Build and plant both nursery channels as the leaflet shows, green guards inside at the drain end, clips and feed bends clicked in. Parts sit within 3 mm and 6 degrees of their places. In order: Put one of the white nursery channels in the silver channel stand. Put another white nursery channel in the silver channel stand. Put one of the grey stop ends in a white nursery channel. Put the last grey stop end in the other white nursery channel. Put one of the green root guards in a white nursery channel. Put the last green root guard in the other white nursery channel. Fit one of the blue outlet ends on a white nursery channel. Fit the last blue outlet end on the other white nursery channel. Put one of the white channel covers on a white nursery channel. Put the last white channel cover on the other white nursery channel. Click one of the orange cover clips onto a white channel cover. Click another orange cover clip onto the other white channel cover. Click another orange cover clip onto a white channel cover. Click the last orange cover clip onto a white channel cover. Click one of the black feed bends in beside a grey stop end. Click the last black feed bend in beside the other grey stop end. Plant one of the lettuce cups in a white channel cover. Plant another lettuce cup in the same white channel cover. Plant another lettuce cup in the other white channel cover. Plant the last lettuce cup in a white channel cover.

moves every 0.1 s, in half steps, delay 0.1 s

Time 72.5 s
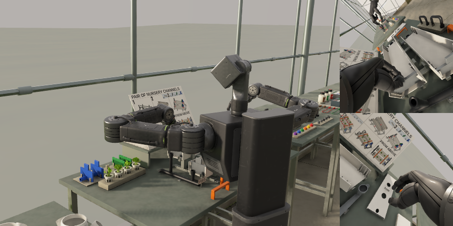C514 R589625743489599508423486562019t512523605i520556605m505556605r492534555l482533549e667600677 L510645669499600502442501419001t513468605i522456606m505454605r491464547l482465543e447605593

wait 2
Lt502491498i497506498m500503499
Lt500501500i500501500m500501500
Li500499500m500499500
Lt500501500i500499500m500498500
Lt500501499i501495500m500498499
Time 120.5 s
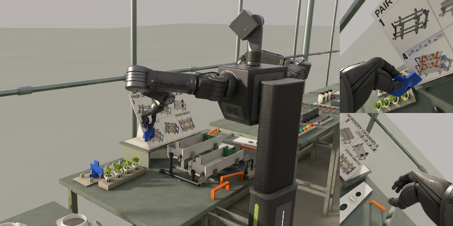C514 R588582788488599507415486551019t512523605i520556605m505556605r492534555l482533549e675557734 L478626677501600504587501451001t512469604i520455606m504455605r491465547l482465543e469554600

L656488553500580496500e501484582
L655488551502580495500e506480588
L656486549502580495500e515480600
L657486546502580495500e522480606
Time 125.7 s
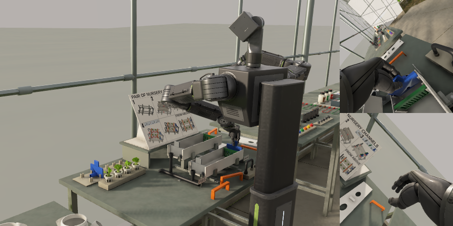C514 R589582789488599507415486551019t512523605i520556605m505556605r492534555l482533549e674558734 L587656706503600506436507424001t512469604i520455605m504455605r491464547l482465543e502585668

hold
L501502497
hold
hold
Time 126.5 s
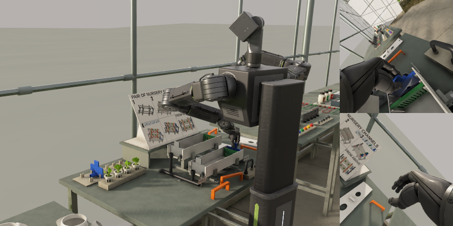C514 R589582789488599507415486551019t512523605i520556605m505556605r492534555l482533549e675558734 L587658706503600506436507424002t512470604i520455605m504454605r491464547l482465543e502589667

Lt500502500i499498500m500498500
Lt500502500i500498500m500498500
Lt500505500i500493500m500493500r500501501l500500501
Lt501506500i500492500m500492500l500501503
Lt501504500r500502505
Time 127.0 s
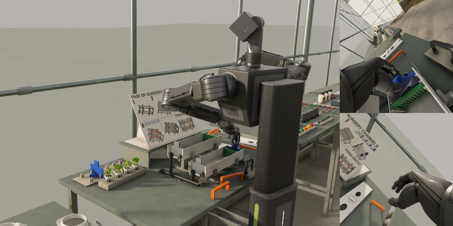C514 R589582789488599507415486551019t512523605i520556605m505556605r492534555l482533549e675558734 L587658706503600506436507424010t512473604i520451605m504451606r491464547l482465543e502589667

Lm501497500r500501504l501502503
L500486496l501501503
L500460496r500500502l501501502
L501434497
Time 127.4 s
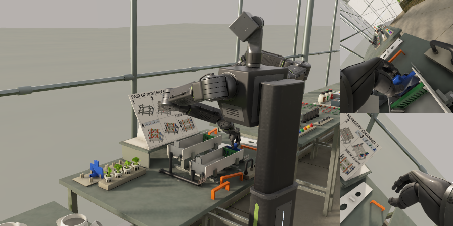C514 R589582789488599507415486551019t512523605i520556605m505556605r492534555l482533549e675558734 L587658705503600506436507424020t513477604i520445605m505444606r492466552l482467547e502589667

L501416497r500500502l500500502
L499418498e493434514
L498436496r500500502
L500458496
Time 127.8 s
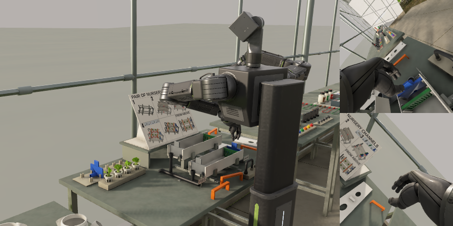C514 R589583789488599507415486551019t512523605i520556605m505556605r492534555l482533549e675558734 L587645706503600506436507424020t513477604i520445605m505444606r492466554l482467549e500581668

hold
hold
hold
hold
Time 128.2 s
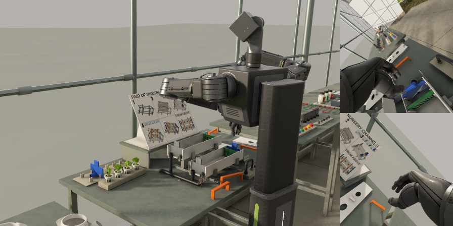C514 R589582789488599507415486551019t512523605i520556605m505556605r492534555l482533549e674558734 L588640705503600506436507424020t513477604i520445605m505444606r492466555l482467550e500576669

B500497500
B502487501
B504475501
B505468501
B504471501
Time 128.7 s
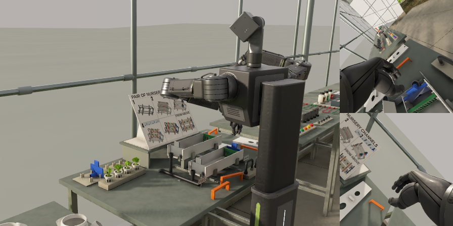C514 R590582791488599507415486551019t512523605i520556605m505556605r492534555l482533549e678559738 L590640708504600507436508424020t513477604i520445605m505444606r492466555l482467550e504576673

B503482501
hold
hold
hold
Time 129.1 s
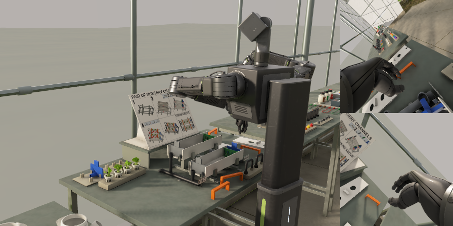C514 R599583800487599506415486551019t512523605i520556605m505556605r492534555l482533549e683558744 L598641717503600506436506424020t513477604i520445605m505444606r492466555l482467550e509576679

hold
hold
hold
hold
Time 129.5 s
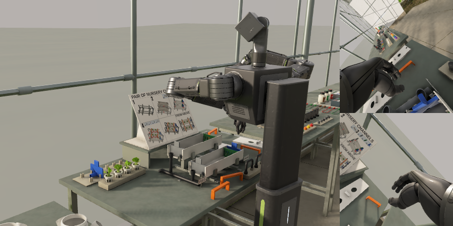C514 R597583798488599507415486551019t512523605i520556605m505556605r492534555l482533549e683559744 L596640715503600506436507424020t513477604i520445605m505444606r492466555l482467550e509576679

hold
hold
hold
hold
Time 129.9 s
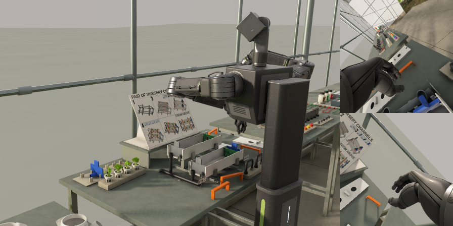C514 R597582798488599507415486551019t512523605i520556605m505556605r492534555l482533549e683558744 L596640715503600506436507424020t513477604i520445605m505444606r492466555l482467550e509576678

hold
L472490494500498500500t500501500i500499500m500499500
L436484487500496500500
L388482478500486500500
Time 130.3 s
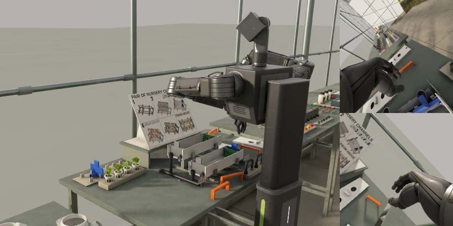C514 R597583799488599507415486551019t512523605i520556605m505556605r492534555l482533549e683559744 L595640715503600506436507423020t513477604i520445605m505444606r492466555l482467550e508576678

L357486471500474500500e403476403
L338490466500458500500e401482383
L332492464498446501500e412490372
L339494464498434501500e426500370
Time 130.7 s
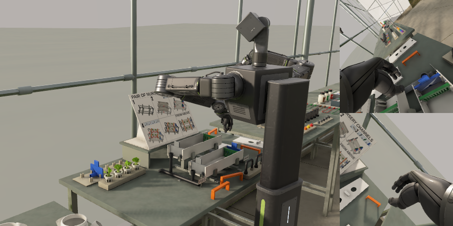C514 R596582798488599507415486551019t512523605i520556605m505556605r492534555l482533549e683559744 L574638712503600507446507416022t512478604i520444605m505443606r492466555l482467550e493572664

L347494463496426501500e441506375
L355494461498422501500e455504384
L357494461498422501500e467500392
L359496460498422501500
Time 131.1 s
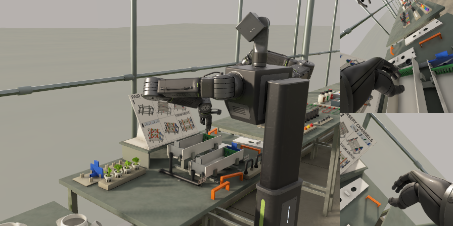C514 R597582798488599507415486551019t512523605i520556605m505556605r492534555l482533549e683559744 L545636705500600506489506401022t512478604i520444605m505443606r492466555l482467550e480572637

L358496458496420501500
L359494455496420501500
L359494455498420501500e494490421
L360494453498422501500
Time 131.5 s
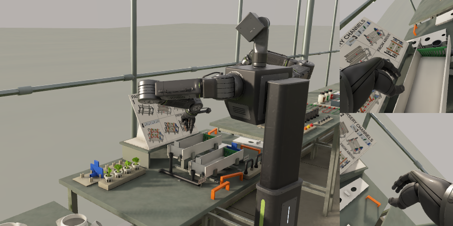C514 R597582798488599507415486551019t512523605i520556605m505556605r492534555l482533549e683559744 L524636700498600504528505404022t512478604i520444605m505443606r492466555l482467550e477572625

L360494453498422501500
L361494450498420501500
L361494448498420501500
L362494446500420500500e504486457
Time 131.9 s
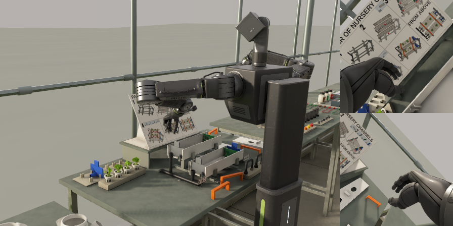C514 R597582798488599507415486551019t512523605i520556605m505556605r492534555l482533549e683558744 L500635692498600502567503426022t512478604i520444605m505443606r492466555l482467550e477571612

L363494443499422498500
L365494442499422498500e502474473
L364494441497420499500e500472489
L366494440498420501500e497464499
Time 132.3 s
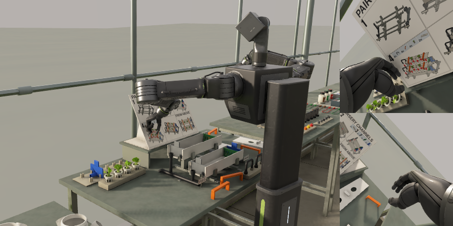C514 R597582798488599507415486551019t512523605i520556605m505556605r492534555l482533549e683558744 L477634683498600501593502463022t512478604i520444605m505443606r492466555l482467550e478568604

Re496498501 L365492438500420500500e499462507
L366492435500420500500e499460513
L367492433500420500500e497468520
L369492432500422500500e497476525
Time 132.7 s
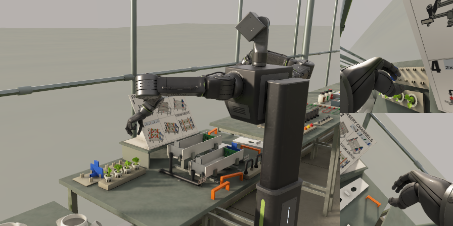C514 R597583798488599507415486551019t512523605i520556605m505556605r492534555l482533549e683559744 L452633672500600500599500514022t512478604i520444605m505443606r492466555l482467550e478561604

L369490432500424500500e496486532
L374492432498430501500e496490538
L381496434499438503500
L397516442499450503500
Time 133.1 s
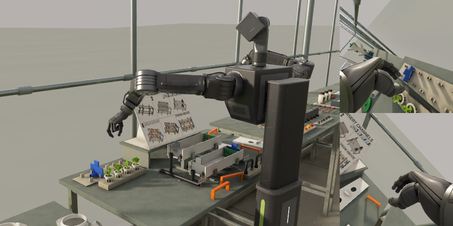C514 R597582798488599507415486551019t512523605i520556605m505556605r492534555l482533549e683558744 L433632662501600500587499550022t512478604i520444605m505443606r492466555l482467550e477559608

R501498497 L416544452501460502500
L442578463501468502500
L462602476501476502500
L482604488501484502500
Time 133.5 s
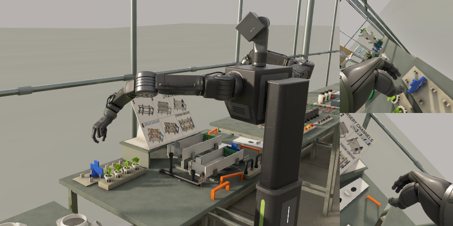C514 R596582798488599507415486551019t512523605i520556605m505556605r492534555l482533549e683558744 L417639654501600500571499571022t512478604i520444605m505443606r492466555l482467550e477563615

L491592495
L499566498
L502544499
L502522499
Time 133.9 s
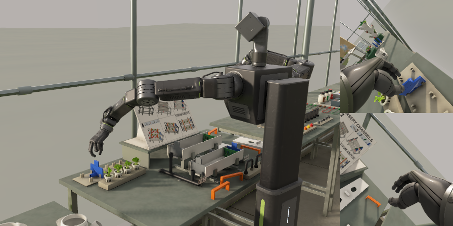C514 R596582798488599507415486551019t512523605i520556605m505556605r492534555l482533549e683558744 L414655652501600500566499575022t512478604i520444605m505443606r492466555l482467550e477573623

hold
hold
hold
L499522496498500501500e505516522
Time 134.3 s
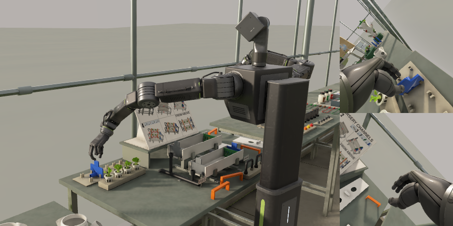C514 R596582798488599507415486551019t512523605i520556605m505556605r492534555l482533549e683558744 L414658652500600500566499575022t512478604i520444605m505443606r492466555l482467550e478575624

L496544495e511532532
L496552495e512540536
L499540496
L501522497501498502500
